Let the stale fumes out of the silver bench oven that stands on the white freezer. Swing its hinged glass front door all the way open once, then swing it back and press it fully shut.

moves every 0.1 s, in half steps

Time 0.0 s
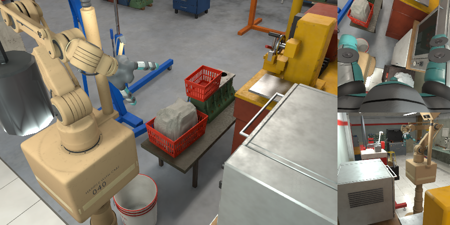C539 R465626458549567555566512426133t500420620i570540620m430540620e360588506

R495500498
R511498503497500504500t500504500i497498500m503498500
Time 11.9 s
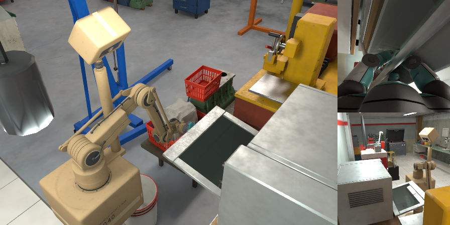C539 R531759528563464432472407523010t500483620i512507620m487508622e459698529

R497568499494500494500i501500500
R499552498497500495500i499499499
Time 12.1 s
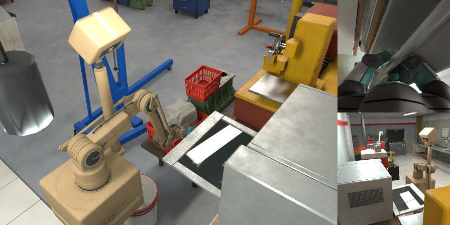C539 R531767528563461433470408525010t500483620i512507619m486508622e461707530

R499534498i497498498
R499522498499498498500i496498498
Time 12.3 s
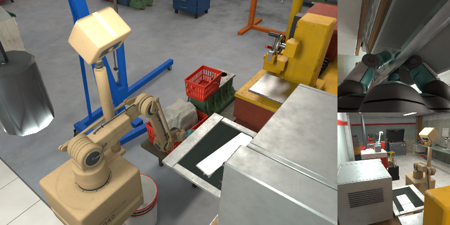C539 R531771528562459433468409526009t500483620i511506619m486508622e462711530

R497512499i501500502
Ri503502503
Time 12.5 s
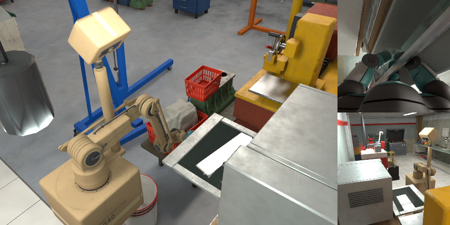C539 R531772528563459434468409526010t500483620i511506619m485508622e462712530

hold
R497504499500500500500i501501500m502499499
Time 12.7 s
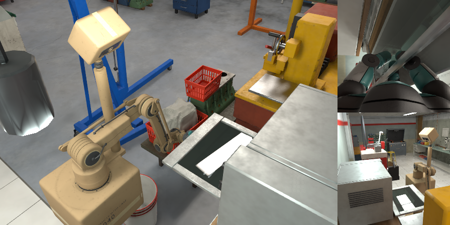C539 R531772528563459434468409526012t500483620i513508621m485509622e462712530

R497500499
R496482500503502501500i501501500
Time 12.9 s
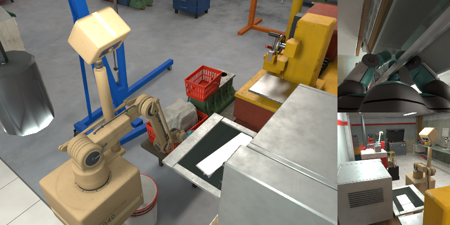C539 R531771528563459434469409526012t500483620i513508621m486508622e462712530

R496460500504502503500i500500499m502499498
R495436498506502506500i500500501m501499500
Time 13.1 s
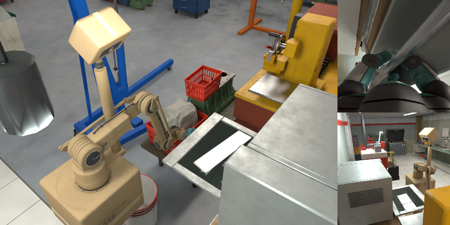C539 R532767528563462432471408525009t500483620i511506619m487507621e461708530

R495418496508502507500m500500501
R498400492511502508500
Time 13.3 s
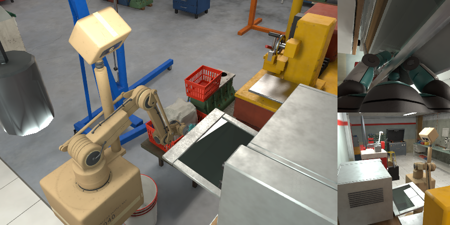C539 R532758528564466431474406522006t500483620i510506620m489506621e459699529

R505392488512502510500i504502502
R511390483511502512500i506503502m496502502
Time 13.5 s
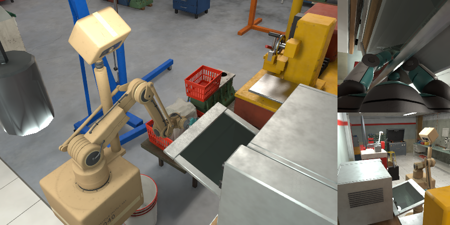C539 R533747527564472429478404518005t500483620i510506619m490506620e456687526

R516390480512502514500i507504502m495503502
R523392474515500515500m494504503
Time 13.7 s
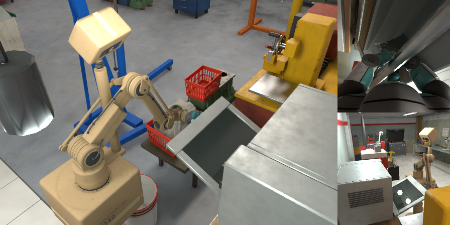C539 R536736525565480427484402513006t500483620i510506619m491505620e453675521

R527396470516498517500i505503502m493504503
R533402464515498519500i502501502m492505504
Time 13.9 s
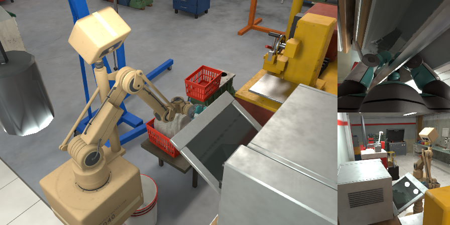C539 R539726522567489426491401507006t500483620i511506618m491505620e448664514

R538404461515498519500i499500500m491505504
R544408456518498520500i498499499m490506504
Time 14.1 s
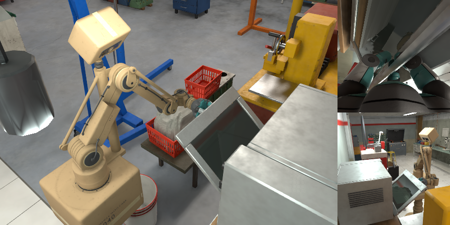C539 R544716518567499426499400501006t500483620i511506619m490506620e443656506

R548414454518496522500i496498497m490506504
R552420449521496523500i498499500m489507505
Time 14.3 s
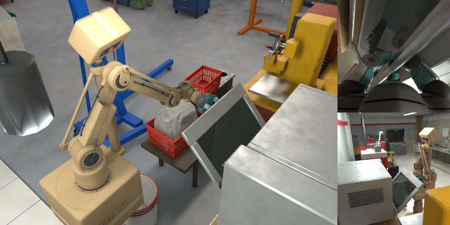C539 R549707513568510427508401493005t500483620i509505618m490506620e439649499

R558426447522496524500i502501503m488507505
R561432445522494524500i504502504m487507505
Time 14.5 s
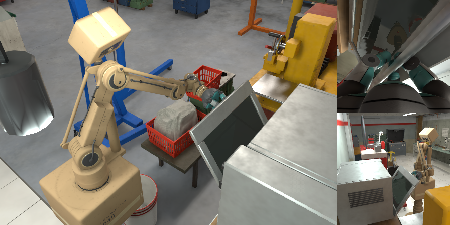C539 R556700508567523429517403485006t500483620i510506620m489506621e436645493

R562440442522492524500m487507505
R564448441525492525500i504502502m488507504
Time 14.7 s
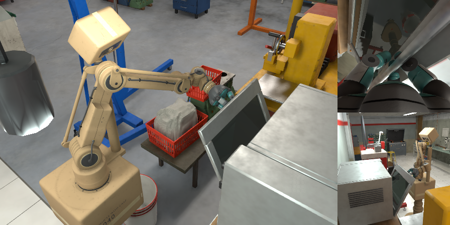C539 R562694502566535434527406477008t500483620i511506621m488507622e434643489

R564454441525494525500i504502502m488507504
R564462441525494525500i504502502
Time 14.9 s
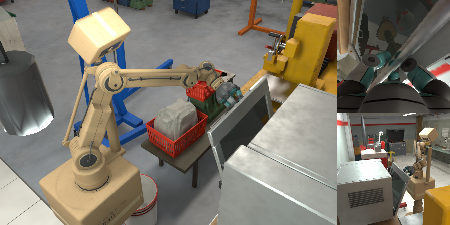C539 R569689497563547438536412469010t500483620i512507621m486508622e435643485

R565470443525492525500
R563476444526492523500i502501501m490506503
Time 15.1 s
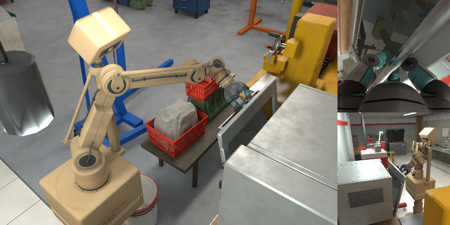C539 R576686491559559445545419462013t500483620i514508622m485509623e438644483

R561480445526494523500m491505502
R555488450525494521500m492505502
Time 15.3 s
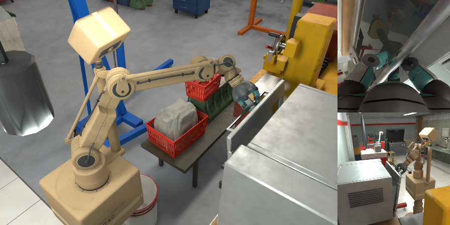C539 R582684486554569452553427456013t500483620i514508622m484509623e444647482

R548494458520494516500i499500500m492505502
R537498467516496514500m493504502
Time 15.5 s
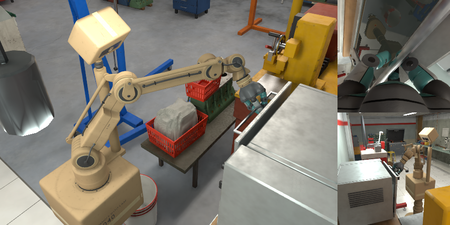C539 R587683482551575458557434452014t500483620i514508622m484509623e450651480

R527500474513496511500m494503501
R523502479511498508500m495503501
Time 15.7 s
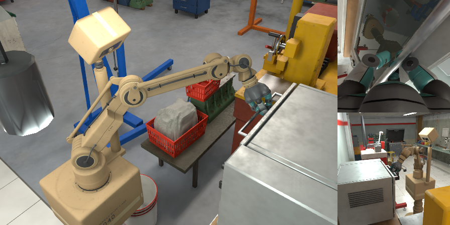C539 R590683480548579462561438450014t500483620i514508622m483510624e455654479

R517502482508498507500m496502500
R513502486505498504500m497502500
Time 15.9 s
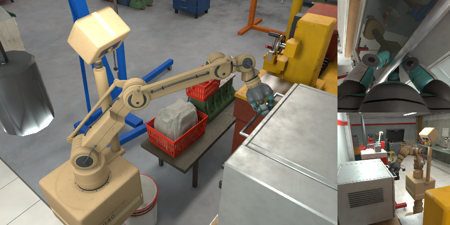C539 R591682479546581464562442448012t500483620i514508622m486508622e459658479

R516504487504498503500m496502501
Rm494503501
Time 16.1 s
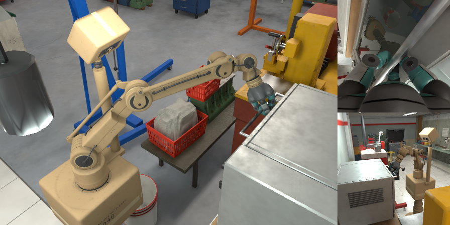C539 R592682479545582465563443447009t500483620i512507621m488507621e461660478

Rm493504502
Rm492505503
Ri502501501m491505503
R508508489t500499500i504502502m489506504
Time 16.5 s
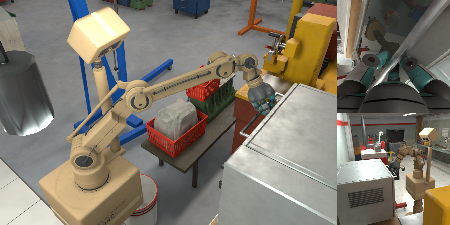C539 R592682479545582465563443447008t500483620i512507621m489506621e461660478

R503508494496500497500t500495500i507504501m487508505
R499508498495500496500t500492499i514508498m481511502
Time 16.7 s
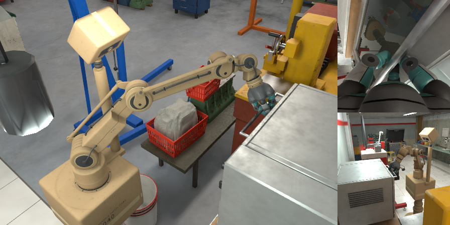C539 R592682479545582464563442448009t500482620i512507621m489507621e461659478

R497508499t500489500i519511497m478513500
R496506500498498496500t500488500m473515496
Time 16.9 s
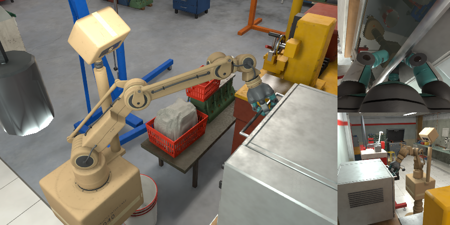C539 R591682479546581464562441448022t500476619i519511619m484510620e459658478

R496504500t500488501i515509500m468518494
R496502500499500498500t500488500i516509500m471517493
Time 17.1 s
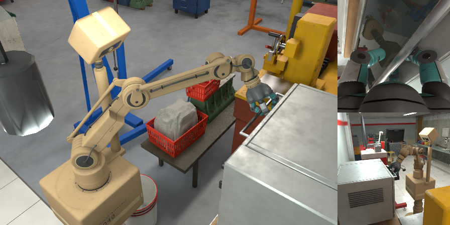C539 R591682480547580463562440449043t500469620i528516618m472516617e458656479

R496500497t500488500i511506501m474515494
R498498496t500488500i509505501m478513496
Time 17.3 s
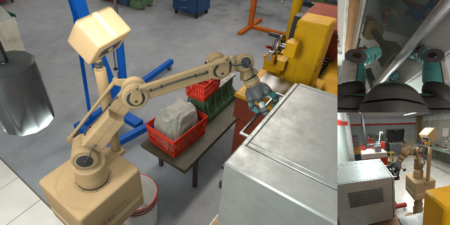C539 R590682480547580463561440448063t500462620i535520618m460523613e457656479

R495494496t500490500i506504501m482510498
R494490497m487507500
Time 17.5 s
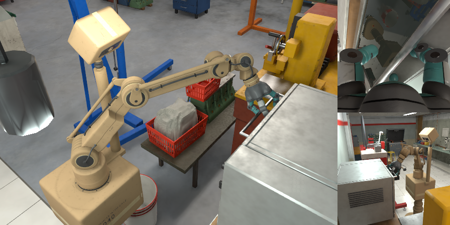C539 R590681480547580463561440448077t500455620i539523619m451528612e457656479

R489484501m491505502
R486478508m494503504
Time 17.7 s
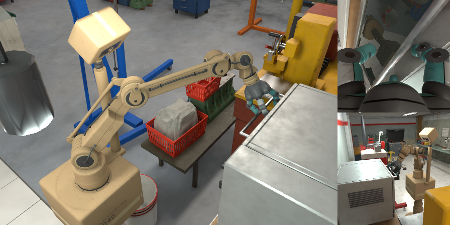C539 R589679481547580463561440448083t500452620i541524619m447530612e456656479

R480472513m498501505
R472466520m507496506
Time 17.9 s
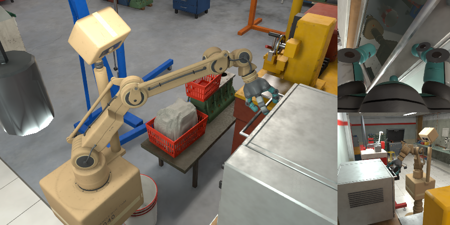C539 R588676482547580463561440448086t500452620i541524619m444532615e455655479

R458458532m513493505
R447452542m513493503
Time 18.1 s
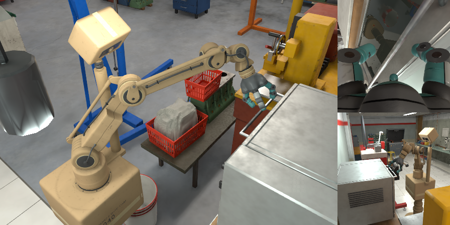C539 R584672485547580463561440449083t500452620i541524619m449530618e453653480

R441454547499500498500
R441460547
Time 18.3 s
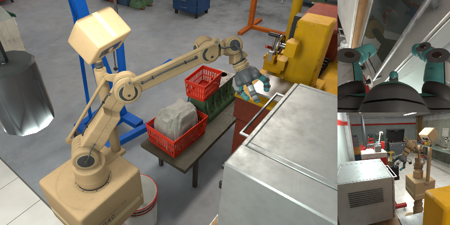C539 R578667490548580463561440449077t500452620i541524619m455526620e448650481

R446466543m503498500
R454472536
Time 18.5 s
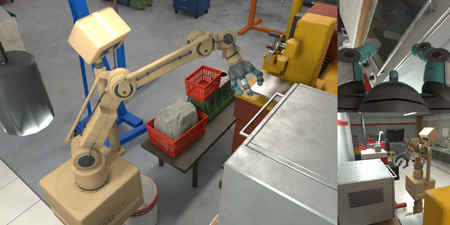C539 R572663494548580463561439449076t500452620i541524619m457525620e444647482

R463482529
R472488520
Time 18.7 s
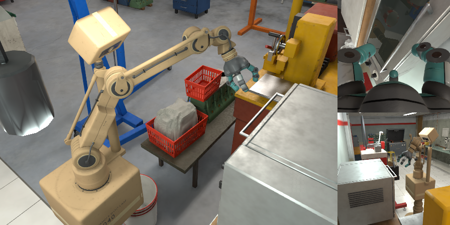C539 R569661498548579463561439449075t500452620i541524619m458524620e442646483

R482494509
hold
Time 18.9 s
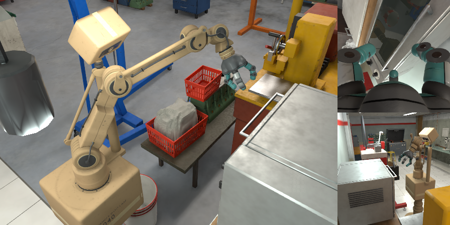C539 R567660499548580463561439449075t500452620i541524619m458524620e441645483

hold
hold
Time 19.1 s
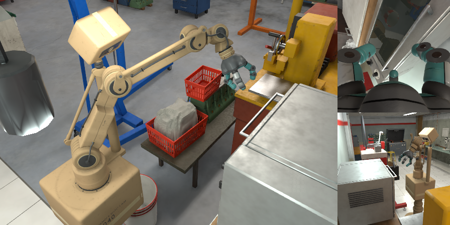C539 R567660499548580463561439449075t500452620i541524619m458524620e440645483

R496500500
hold
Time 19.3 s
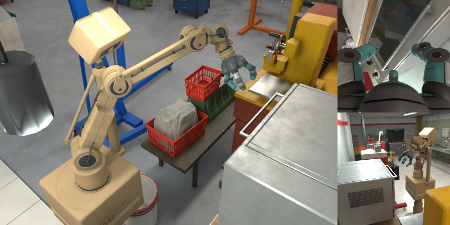C539 R567660499548580463561439449075t500452620i541524619m458524620e441645483

hold
hold
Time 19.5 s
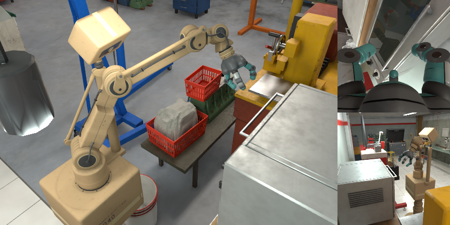C539 R567660499548580463561439449075t500452620i541524619m458524620e441645483

hold
hold
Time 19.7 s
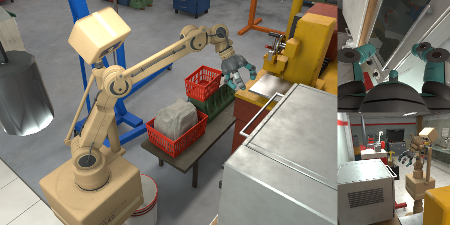C539 R567660499548580463561439449075t500452620i541524619m458524620e441645483

done
